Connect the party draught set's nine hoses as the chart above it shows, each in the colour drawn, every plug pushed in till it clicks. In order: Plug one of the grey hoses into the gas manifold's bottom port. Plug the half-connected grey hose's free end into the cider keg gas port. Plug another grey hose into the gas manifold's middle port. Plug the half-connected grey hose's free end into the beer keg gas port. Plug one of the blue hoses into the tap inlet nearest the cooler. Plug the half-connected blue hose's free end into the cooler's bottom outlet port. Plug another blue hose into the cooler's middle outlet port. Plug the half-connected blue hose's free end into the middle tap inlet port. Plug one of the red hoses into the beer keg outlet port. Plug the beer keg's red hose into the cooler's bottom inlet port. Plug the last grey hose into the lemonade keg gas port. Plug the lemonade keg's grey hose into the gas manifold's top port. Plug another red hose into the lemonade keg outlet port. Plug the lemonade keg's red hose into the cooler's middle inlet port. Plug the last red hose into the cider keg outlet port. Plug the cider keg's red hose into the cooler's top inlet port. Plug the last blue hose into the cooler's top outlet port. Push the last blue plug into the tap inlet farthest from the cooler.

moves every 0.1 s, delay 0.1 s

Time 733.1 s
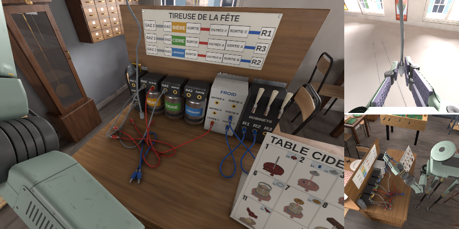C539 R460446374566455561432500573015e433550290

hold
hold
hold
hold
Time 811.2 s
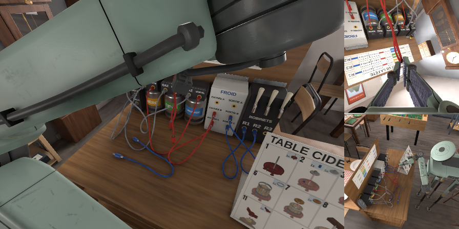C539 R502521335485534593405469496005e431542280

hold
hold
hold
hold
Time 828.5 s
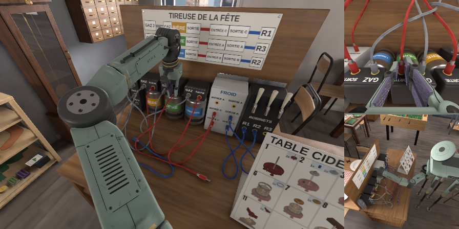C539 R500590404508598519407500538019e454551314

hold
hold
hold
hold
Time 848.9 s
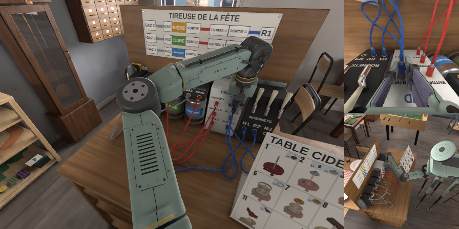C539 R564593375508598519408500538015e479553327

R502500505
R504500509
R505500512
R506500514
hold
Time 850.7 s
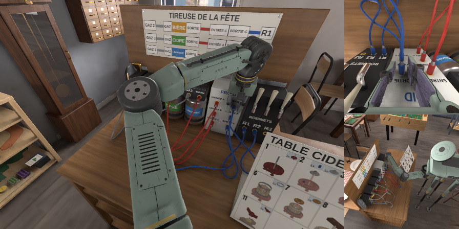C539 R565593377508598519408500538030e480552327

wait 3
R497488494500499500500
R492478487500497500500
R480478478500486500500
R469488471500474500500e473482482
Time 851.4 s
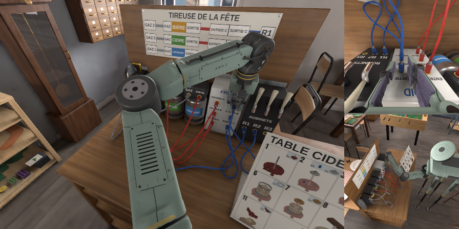C539 R562587373508598519406500535030e476549325

R461500468500465500500e467483478
R458509469500461500500e467489479
R458517471499460501500e469505486
R458521472499460501500e471508487
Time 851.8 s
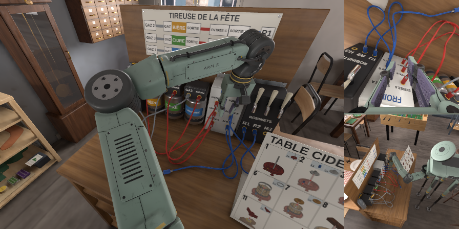C539 R547588361498598522401501487030e463545317

R457523472499459501500e472503483
R457523472499459501500e472497478
R457525473499460501500e473497477
R457527474499460501500e473498476
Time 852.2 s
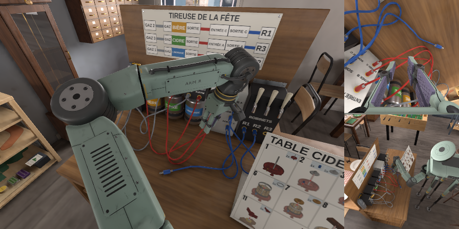C539 R529597350486598517424501435030e451546309

R456528474499460501500e473499474
R456529474500460501500
R458530475500461500500
R458533476499461500500
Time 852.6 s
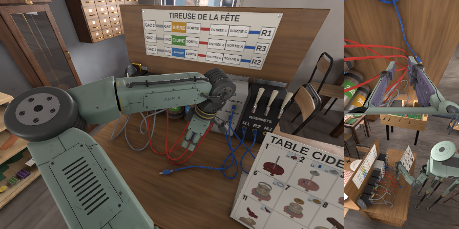C539 R511609339479597507471501404030e440546298

R464532479499467500500
R471530484499475501500e484505481
R483525490500485501500
R492519496500493501500
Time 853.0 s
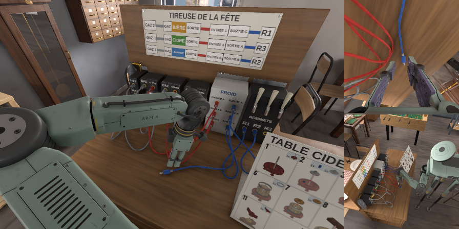C539 R497622331478597497513500401030e433549290

R499510499
hold
hold
hold
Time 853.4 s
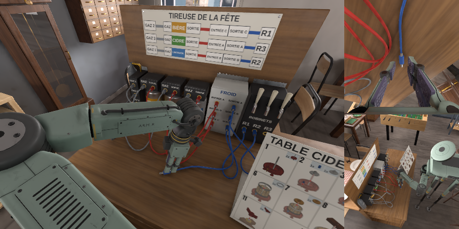C539 R497626331478597496516500401030e432551290

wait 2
R500508501500501499500
R500516501500501498500
R500522501500501498500
R500521501
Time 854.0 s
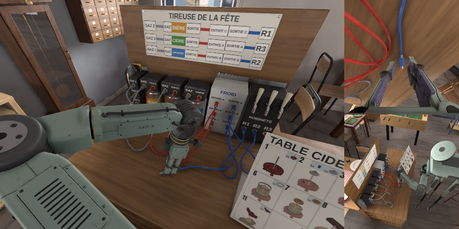C539 R496630331479598496515500401030e431554291

R500516500
R500510500
R500505500
hold
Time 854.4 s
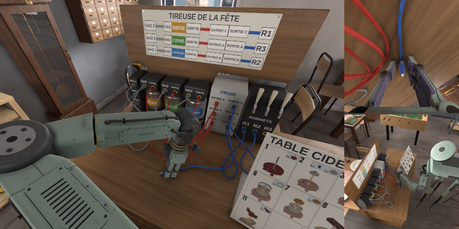C539 R496636331479598496515500401030e431557292

hold
R500500500500500499470
hold
hold
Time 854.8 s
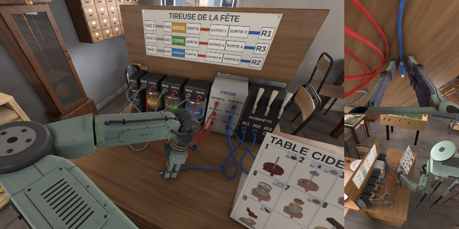C539 R496636331480598496515499401025e431557291

hold
hold
hold
hold
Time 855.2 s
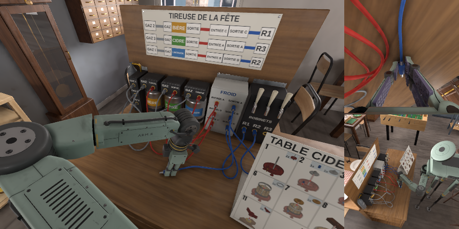C539 R497636331480598496515499401015e431557291

hold
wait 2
R500500500500500500515
hold
hold
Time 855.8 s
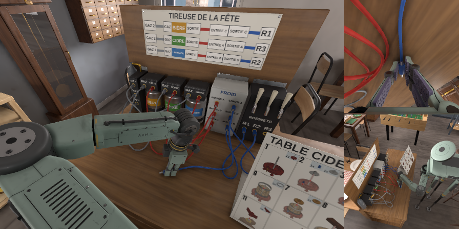C539 R496636331480598496515499401017e431557291

hold
hold
hold
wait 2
R500493500
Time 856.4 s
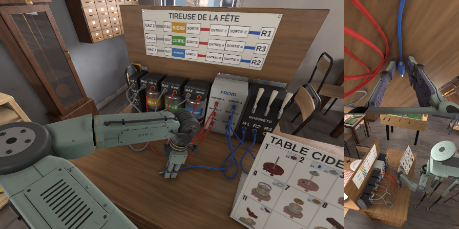C539 R496636331480598496515499401030e431557291

R500484500
R500479500e502486494
R500478500
R499484500
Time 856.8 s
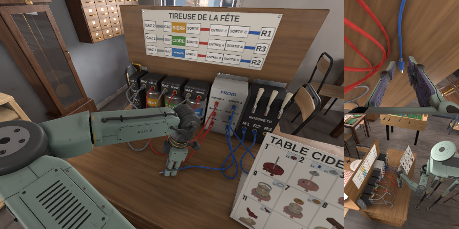C539 R497629331480598497515500401030e431552289

R499491500
R500497500
hold
hold
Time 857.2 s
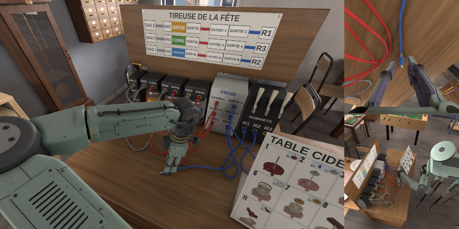C539 R496626331480598497515499401030e431551289

hold
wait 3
R495503500
R490506500
R488511499501499500500
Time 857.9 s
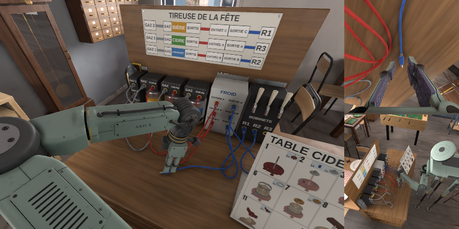C539 R495627331480598496515499401030e431552288

R491514499
R495516499500499500500
R498516500
R500513500
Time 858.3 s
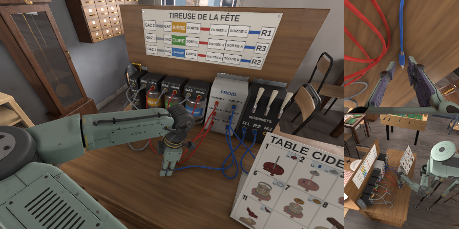C539 R492633331481598496516500401030e428556286

R501509501
R504504501
R508502501
R510500502
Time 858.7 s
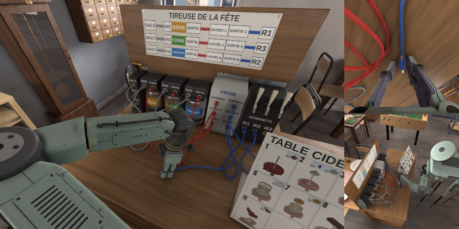C539 R494636331480598497516500401030e429557289

R510500502
R507500501
hold
hold
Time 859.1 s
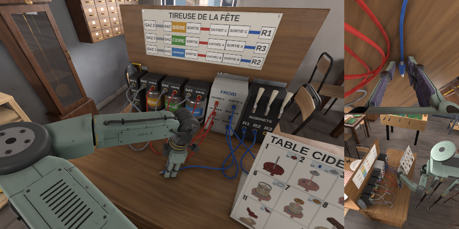C539 R496636332480598497516500401030e431557291

hold
R500500500500500500470
hold
hold
hold
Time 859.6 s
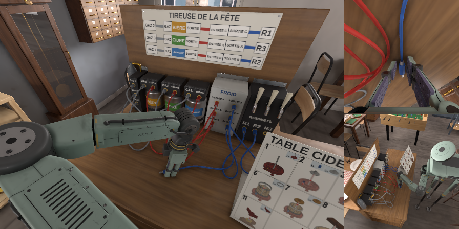C539 R497636332480598497516500401017e431557291

hold
hold
hold
hold
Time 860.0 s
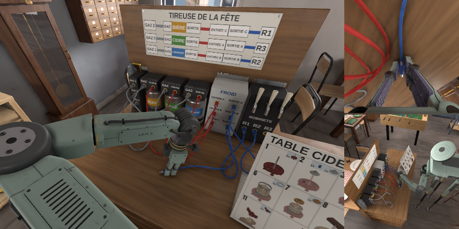C539 R496636332480598497516500401015e431557291

hold
hold
R500500500500500500515
hold
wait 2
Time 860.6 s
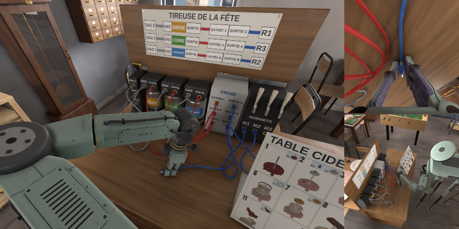C539 R496636332480598497516500401024e431557291

hold
hold
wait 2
R500493500
R500485500
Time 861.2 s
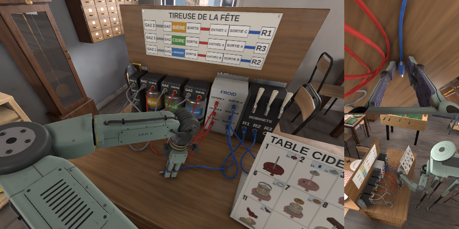C539 R497635332480598497516500401030e431557291

R500478500e501487494
R499478500e501487494
R499483500e501489495
R500491500
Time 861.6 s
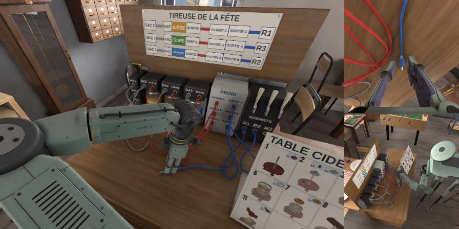C539 R496627332480598497516500401030e431552289

hold
hold
R500500500
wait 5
R500508501
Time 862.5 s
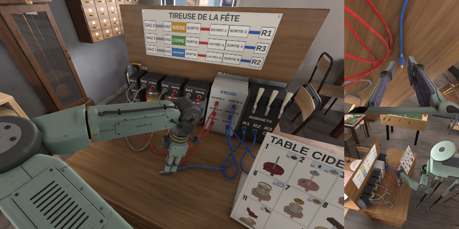C539 R496626332480598497516500401030e431551289

R500515501
R500520501
R500520500
R500515500
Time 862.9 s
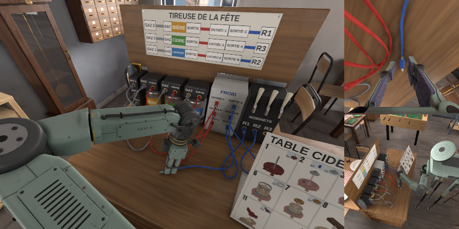C539 R496632332480598496516500401030e431555291

R500510500
R500504500
hold
hold
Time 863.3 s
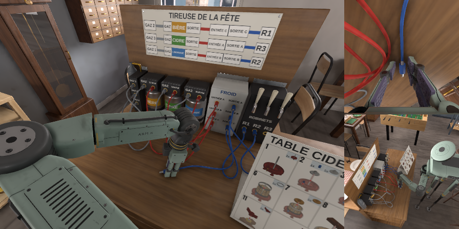C539 R496636332480598497516500401030e431557292

hold
R500500500500500500470
hold
hold
hold
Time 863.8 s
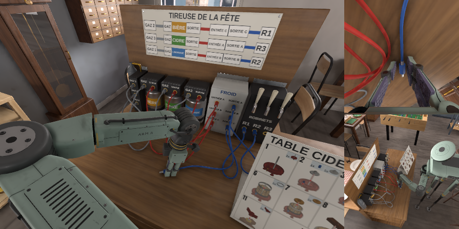C539 R496636332480598497516500401019e431557292

hold
hold
hold
hold
